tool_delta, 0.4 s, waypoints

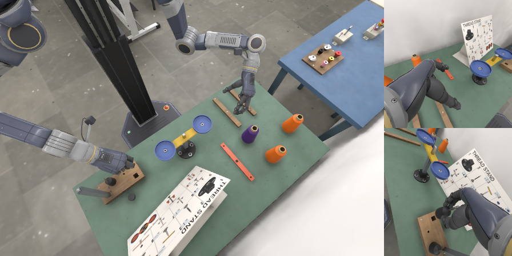R -272 718 167, 1 100 0, 98 -1 -20, 23, tips 15 27 124, 25 65 125, 7 65 125, -10 43 56, -22 42 51. L 158 697 428, -56 79 -23, -38 0 93, 96, tips 15 11 124, 24 -103 125, 6 -104 125, -10 -40 66, -22 -39 60. Base. Camera 900, -1 92 40, 100 1 0

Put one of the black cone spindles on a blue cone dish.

R529546430499501466485t503527490i497485495m499487495r500500500l500500500 L499501499t500499500i500498500m500500500r500500500l500500500 B500500500
